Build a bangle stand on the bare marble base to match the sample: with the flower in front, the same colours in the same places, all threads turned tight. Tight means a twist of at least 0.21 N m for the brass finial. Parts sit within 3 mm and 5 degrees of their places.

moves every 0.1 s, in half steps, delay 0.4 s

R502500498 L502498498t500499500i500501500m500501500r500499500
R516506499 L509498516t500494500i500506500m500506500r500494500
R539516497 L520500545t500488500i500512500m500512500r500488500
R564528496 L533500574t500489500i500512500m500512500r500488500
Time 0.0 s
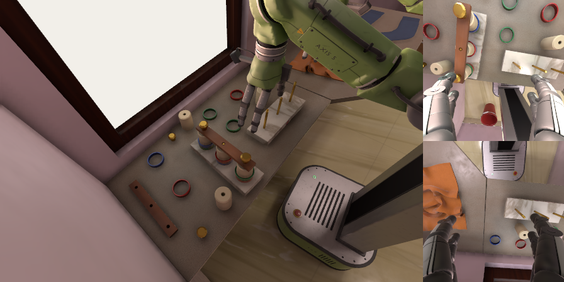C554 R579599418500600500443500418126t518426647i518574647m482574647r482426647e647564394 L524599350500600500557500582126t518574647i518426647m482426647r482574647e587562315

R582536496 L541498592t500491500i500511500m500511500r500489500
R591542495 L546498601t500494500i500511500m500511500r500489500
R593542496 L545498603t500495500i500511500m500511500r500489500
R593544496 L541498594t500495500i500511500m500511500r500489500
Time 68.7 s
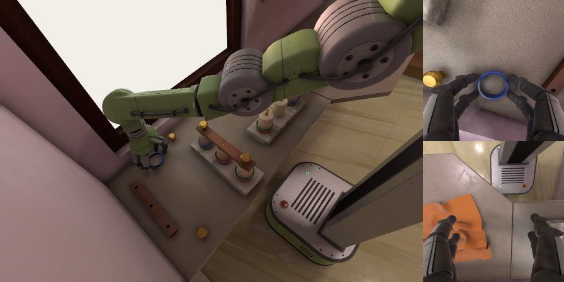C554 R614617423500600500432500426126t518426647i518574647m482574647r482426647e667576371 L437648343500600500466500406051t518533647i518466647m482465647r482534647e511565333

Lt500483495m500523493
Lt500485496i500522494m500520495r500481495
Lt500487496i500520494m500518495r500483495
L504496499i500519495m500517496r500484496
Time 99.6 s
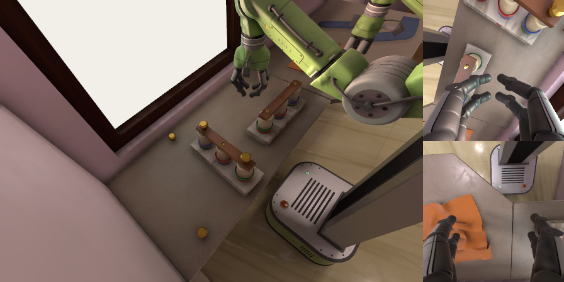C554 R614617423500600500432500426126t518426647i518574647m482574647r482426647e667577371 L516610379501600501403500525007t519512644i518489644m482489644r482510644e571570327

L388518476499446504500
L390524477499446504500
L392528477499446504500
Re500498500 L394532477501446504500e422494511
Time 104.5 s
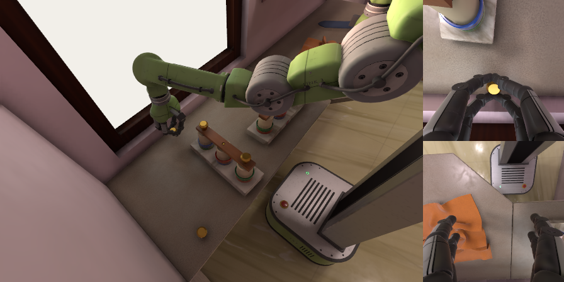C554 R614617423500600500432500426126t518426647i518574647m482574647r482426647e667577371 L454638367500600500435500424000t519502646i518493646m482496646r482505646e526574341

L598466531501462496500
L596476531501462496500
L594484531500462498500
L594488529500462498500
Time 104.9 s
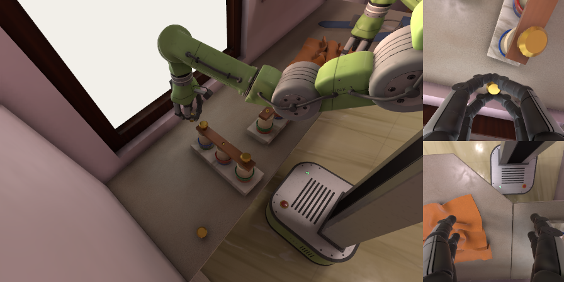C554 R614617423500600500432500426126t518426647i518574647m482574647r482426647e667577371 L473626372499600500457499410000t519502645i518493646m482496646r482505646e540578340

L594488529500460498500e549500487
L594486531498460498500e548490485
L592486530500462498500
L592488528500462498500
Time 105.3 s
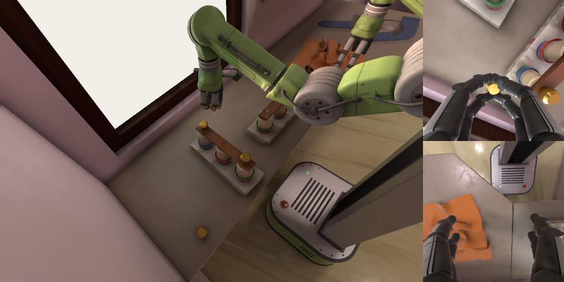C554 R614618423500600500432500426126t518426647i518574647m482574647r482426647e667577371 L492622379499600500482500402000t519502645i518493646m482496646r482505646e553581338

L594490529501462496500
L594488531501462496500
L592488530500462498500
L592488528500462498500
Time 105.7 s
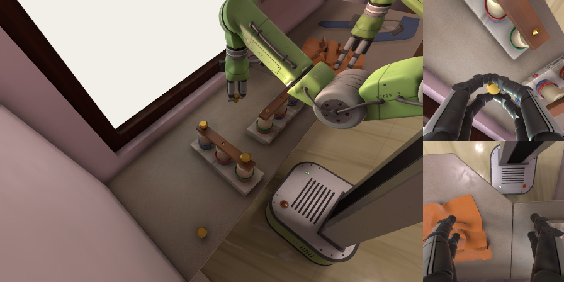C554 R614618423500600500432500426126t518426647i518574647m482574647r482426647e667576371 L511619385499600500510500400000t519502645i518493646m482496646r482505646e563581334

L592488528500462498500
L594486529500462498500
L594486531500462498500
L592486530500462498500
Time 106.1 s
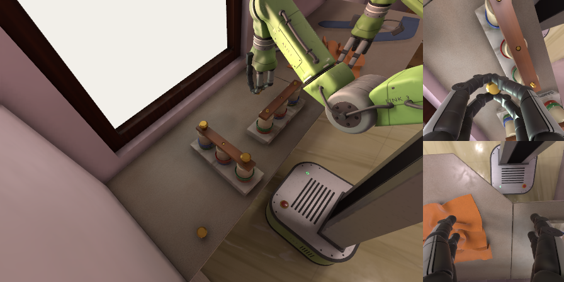C554 R614617423500600500432500426126t518426647i518574647m482574647r482426647e667576371 L530617391499600500536500407000t519502645i518493646m482496646r482505646e569582331

L584488527500464498500
L571490522500470498500
L550494514500480498500
hold
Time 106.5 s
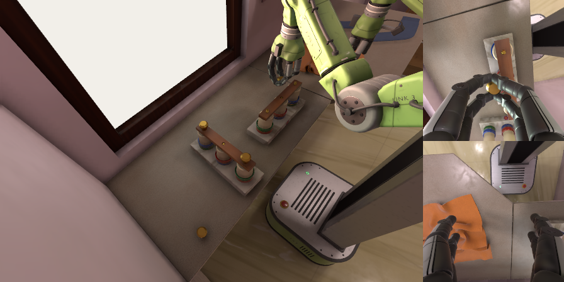C554 R614617423500600500432500426126t518426647i518574647m482574647r482426647e667576371 L549614397499600500560500420000t519502645i518493646m482496646r482505646e573580329

L506498501502498498500
hold
hold
hold
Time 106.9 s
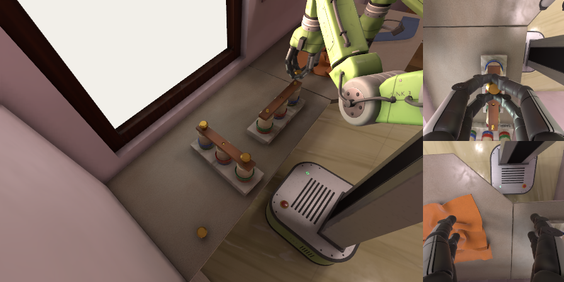C554 R614617423500600500432500426126t518426647i518574647m482574647r482426647e667576371 L562612401500600499574500432000t519502645i518493646m482496646r482505646e574577330

hold
hold
L498502500
hold
hold
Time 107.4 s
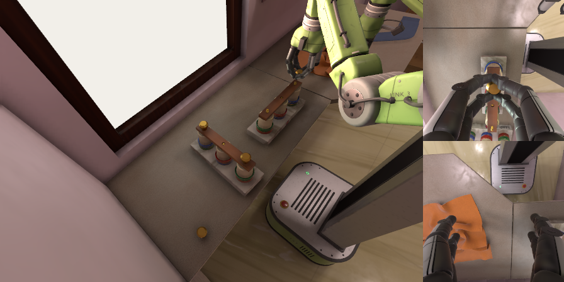C554 R614617423500600500432500426126t518426647i518574647m482574647r482426647e667576371 L562612401500600500574500432000t519502645i518493646m482496646r482505646e574578330

hold
L498508498
L498518498
L498520498e501508496
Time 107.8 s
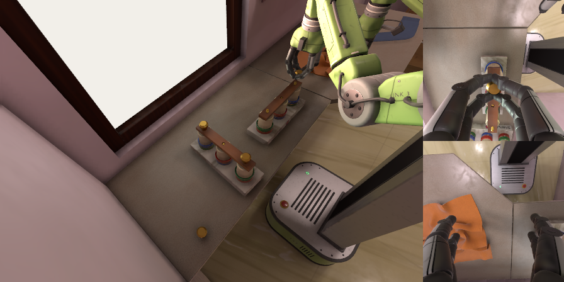C554 R614617423500600500432500426126t518426647i518574647m482574647r482426647e667576371 L562612401500600500574500432000t519502645i518493646m482496646r482505646e574578330

L500516500e501502496
L500514498
L500512500
L500506500
hold
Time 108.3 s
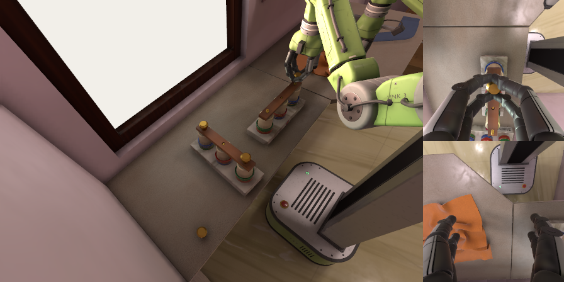C554 R614617423500600500432500426126t518426647i518574647m482574647r482426647e667576371 L561615401500600500574500432000t519502645i518493646m482496646r482505646e574580330

hold
L500500498500544500500
L500500498500588502500
L500500498500608502500
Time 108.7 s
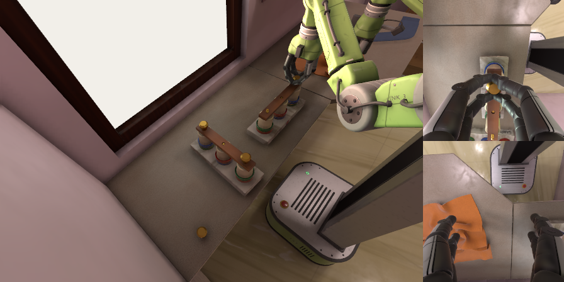C554 R614617423500600500432500426126t518426647i518574647m482574647r482426647e667576371 L561618401500600500574500432000t519502645i518493646m482496646r482505646e574581329

L500498498500608500500
L500498498500610500500
L500498498500610500500t500469477
L500498498500610500500i500546461
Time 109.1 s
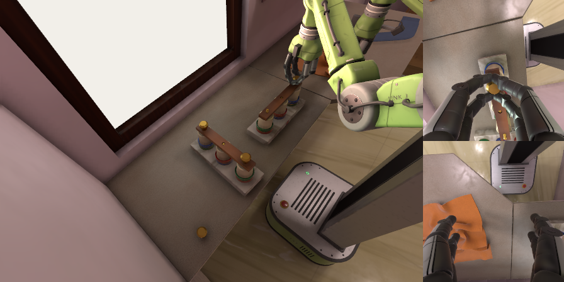C554 R614618423500600500432500426126t518426647i518574647m482574647r482426647e667576371 L561618401500600500550500414000t519502645i518493646m482496646r482505646e574580329

L498498498500610500500
L498498498500610502500
L498498498500610502500
L498498498500610502500
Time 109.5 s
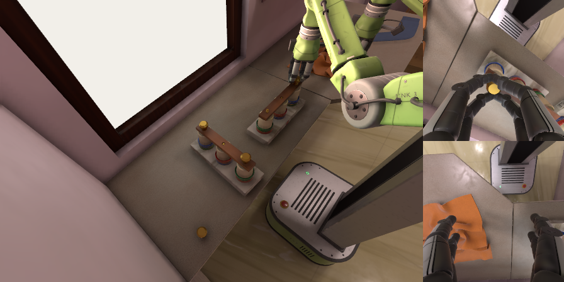C554 R614618423500600500432500426126t518426647i518574647m482574647r482426647e667576371 L562618401500600500475500403000t519502645i518493646m482496646r482505646e574576328

L496498497500610500500
L496498497502610500500
L496498497502610500500
L496498497500610502500e500492498
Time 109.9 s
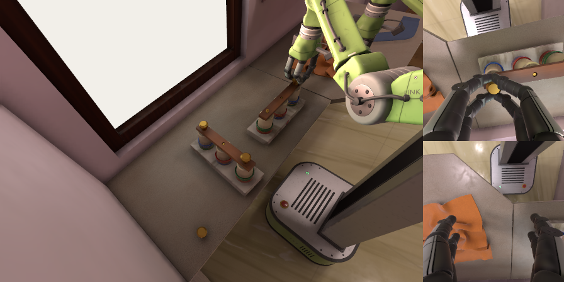C554 R615618423500600500432500426126t518426647i518574647m482574647r482426647e667576371 L562618401500600500413500450000t519502645i518493646m482496646r482505646e574572327

L496498499500610502500
L496498499500610500500e500498500
L496498499502610500500e500504500
L496498499502608500500
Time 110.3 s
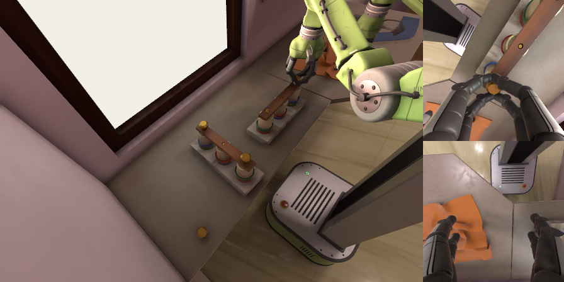C554 R615617423500600500432500426126t518426647i518574647m482574647r482426647e667576371 L562618401500600500403500526000t519502645i518493646m482496646r482505646e574569326

Re500498500 L496498501500610500500e500502502
L496498501500610502500
Re500498500 L498498502502610502500e500502502
L498498502502610500500
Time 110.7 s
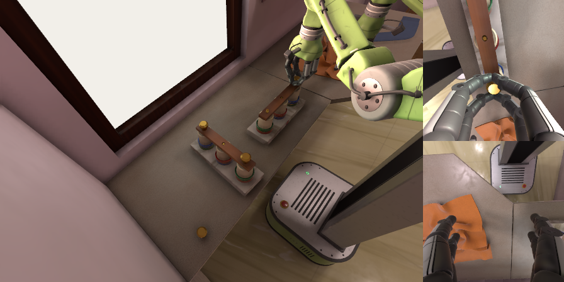C554 R614617423500600500432500426126t518426647i518574647m482574647r482426647e667576371 L562618400501600500451500587000t519501645i518493646m482496646r482505646e574569326

L498498502500610500500
L498498502500610500500
L498498502500610500500i500545462r500456462
L500498502500610500500t498478485i500536474m500534475r500465475
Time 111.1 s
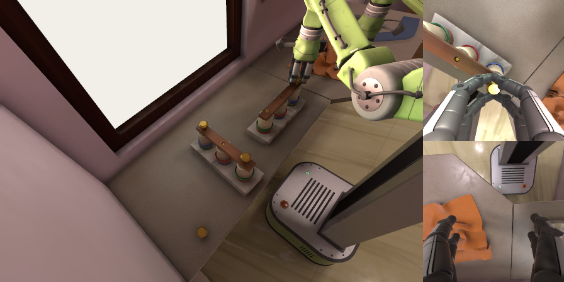C554 R614617423500600500432500426126t518426647i518574647m482574647r482426647e667576371 L562618400500600500527500596000t520502645i518493646m482496646r482505646e574568326

L500498502500602500500t499497496i500513492m500511493r500488492
L500498500502566500500t499511501i500495499m500492500r500507500
L500498500502526500500t499512501i500493500m500490500r500509500
Lt499511502i500493501m500491501
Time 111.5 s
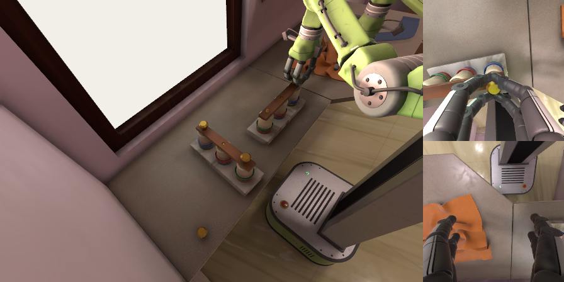C554 R614617423500600500432500426126t518426647i518574647m482574647r482426647e667576371 L562618400500600500587500549000t520502645i518493646m482496646r482505646e575565325

L502498500t498508502i500494502m500494502r500508502
Lt499503501i500497501m500497501r500505501
Lt499500500i500499500r500502500
Re500498500 L500500500500476500500r500499500e499522504
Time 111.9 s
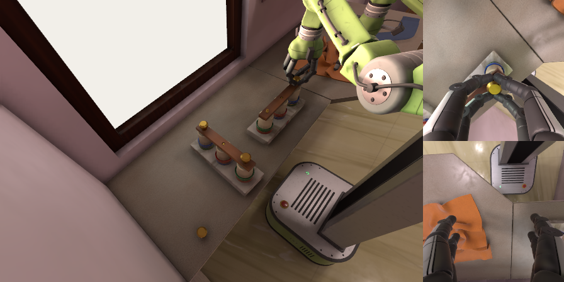C554 R614617423500600500432500426126t518426647i518574647m482574647r482426647e667576371 L561619400500600500600500502002t520509645i518491645m482491645r482508645e575563325

L500500500500436500500
L500500498500404498500r500499500
L500498498500394498500
L500500498498392500500t501499500
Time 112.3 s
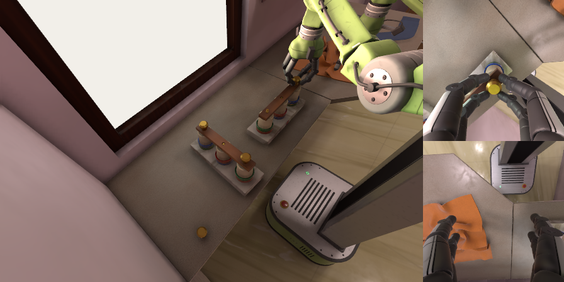C554 R614617423500600500432500426126t518426647i518574647m482574647r482426647e667576371 L562618401500600500600500502015t518516647i518485647m482486647r482516647e575563325

L500500500498392500500
L500500500500392500500
L500500500500392500500
L500500500500392500500
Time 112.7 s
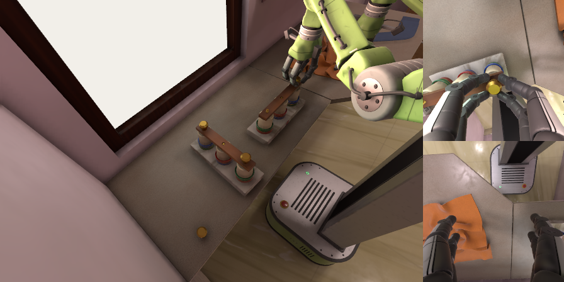C554 R614617423500600500432500426126t518426647i518574647m482574647r482426647e667575371 L561618400500600500582499557014t518515647i518485646m482485647r482515647e574569326

L500500498500392500500
L500500498500392500500
L500500500500392500500
L500500500500392500500
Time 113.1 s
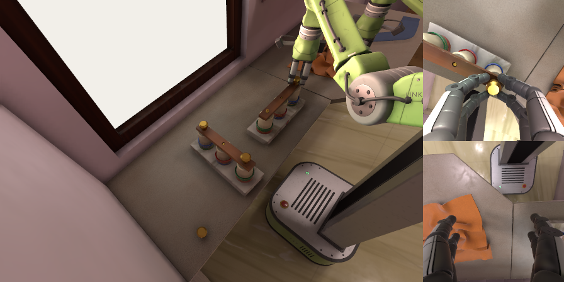C554 R614617423500600500432500426126t518426647i518574647m482574647r482426647e667575371 L562618401500600500519500598013t519514646i518485646m482485647r482515647e574573327

L500500500500392500500e500502502
L500500500500392498500
L500500498500392498500e500500500
L500500498500392500500e500498500
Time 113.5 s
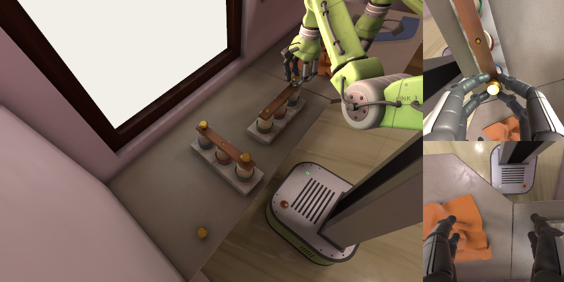C554 R614617423500600500432500426126t518426647i518574647m482574647r482426647e667575371 L561618400500600500445500583013t519514646i518485646m482485647r482515647e574578328

L500500498500392500500e500496500
L500500500500392500500e500500500
L500500500500392500500e500500502
L500498500500392500500e500498500
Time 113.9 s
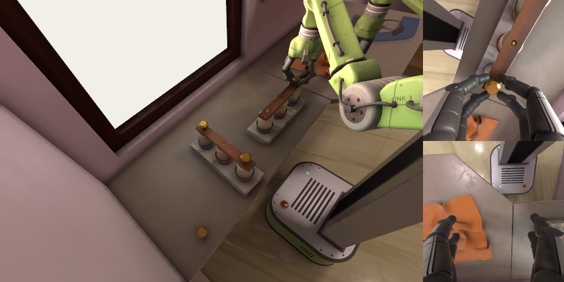C554 R614618423500600500432500427126t518426647i518574647m482574647r482426647e667575371 L561618401500600501402500520013t519514646i518485646m482485647r482515647e574579328

L500500500500392498500e500498500
L500500498500392498500
Re500502500 L500500498500392500500e500500500
L500498500500392500500e500498498
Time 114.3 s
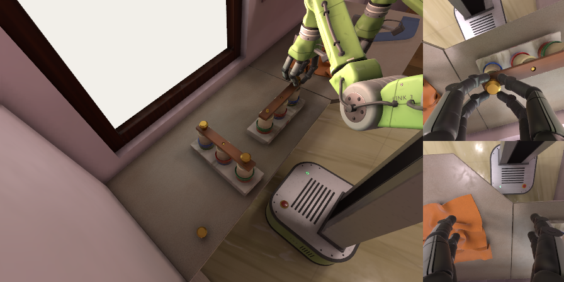C554 R614617423500600500432500426126t518426647i518574647m482574647r482426647e667575371 L561618401499600500416499446013t519514646i518485646m482485647r482515647e574578328

L500498500500392500500e500500500
L500500498500392500500t500495500i500505500m500506500r500495500e500506500
L500500498500392500500
L500500500502414500500t500495500r500495500
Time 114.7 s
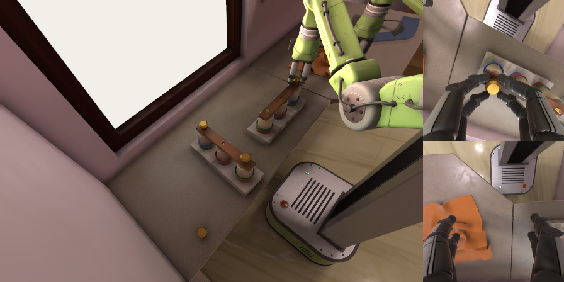C554 R614618423500600500432500426126t518426647i518574647m482574647r482426647e668575371 L562618400500600500478500402013t519514646i518485646m482485647r482515647e574579328

L500500500502456500500t499500500i500499500m500506500r500495500
L498500500500488500500i500498500m500506500r500495500
L498500500t500487494i500518492m500519491r500483492
Lt500476487i500533481m500531479r500469480
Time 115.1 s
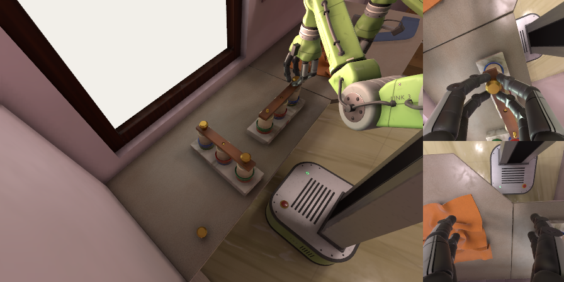C554 R614617423500600500432500426126t518426647i518574647m482574647r482426647e667575371 L562618400500600499553499415007t519511647i518488647m482489647r482512647e574579329

Lt500474485i500535478m500532476r500467477
L500500498500524500500t499476486i500534477m500534475r500466476
L500498498500566500500t499479487i500532479m500531478r500468478
L500498498500596500500
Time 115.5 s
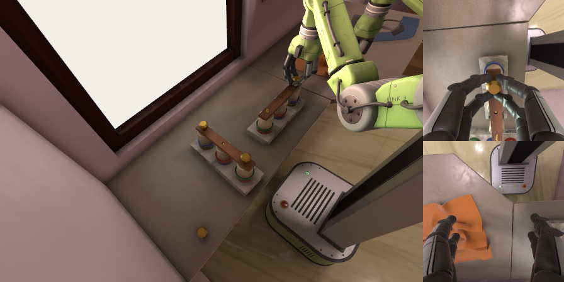C554 R614617423500600500432500426126t518426647i518574647m482574647r482426647e667575371 L561619401500600500568500427004t518510647i518490646m482494647r482507647e574581329

L500498498500608500500t499477485i500535475m500535474r500464474
L498498498500608500500t499474482i500539470m500538469r500461469
L498498498500608500500t499471479i500542465m500541464r500458464
L498498498500608500500
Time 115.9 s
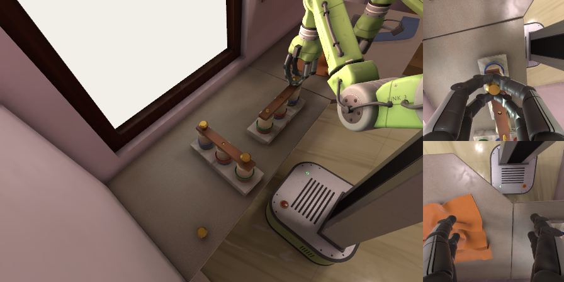C554 R614618423500600500432500426126t518426647i518574647m482574647r482426647e667575371 L562619401500600500552500415000t519504644i518494645m482496645r482506645e574580329

L498498498500610500500i500542466r500458465
L498498498500610500500
L498498498502608500500
L498498498502608500500
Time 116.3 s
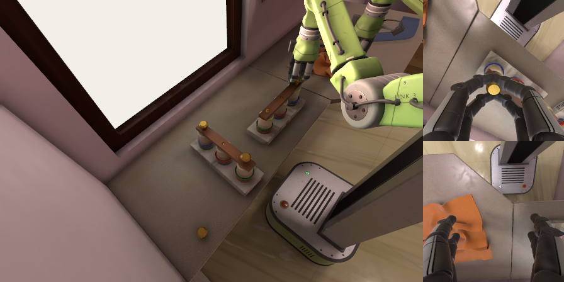C554 R614618423500600500432500426126t518426647i518574647m482574647r482426647e667575371 L562619401500600500478500402000t519504644i518494645m482496645r482506645e574577328

L498498498500608502500
L498498500500608502500t499472480
L496498499500608500500
L496498499500608500500e500494498
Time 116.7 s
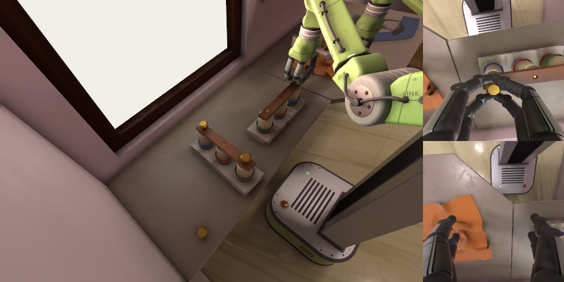C554 R614617423500600500432500426126t518426647i518574647m482574647r482426647e667575371 L562619401500600500416500446000t519503644i518494645m482496645r482505645e574573327

L496498499502608500500
L498498500502608500500e500500498
L498498500500608502500e500500500
L498498500500608502500e500502502
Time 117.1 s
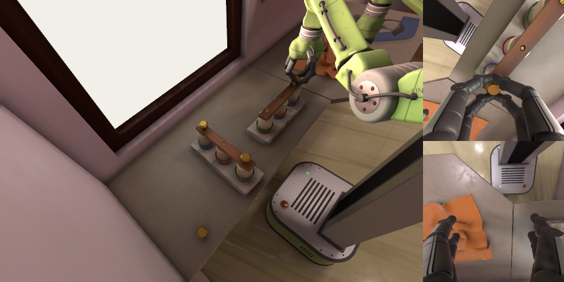C554 R614617423500600500432500426126t518426647i518574647m482574647r482426647e667575371 L562619401500600500402500521000t519503644i518494645m482496645r482505645e574570326

L496498499500608500500e500500502
L496498499500608500500e500500500
L498498500502608500500e500500500
L498498500502610500500e500498500
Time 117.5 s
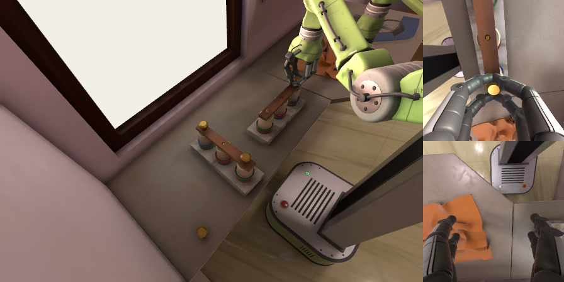C554 R614617423500600500432500426126t518426647i518574647m482574647r482426647e667576371 L562619400500600500445500583000t519503644i518494645m482496645r482506645e574569326

L498498502500608500500e500500502
L498498502500608500500e500500502
L498498500500608500500e500500500
L498498500500608500500e500502500
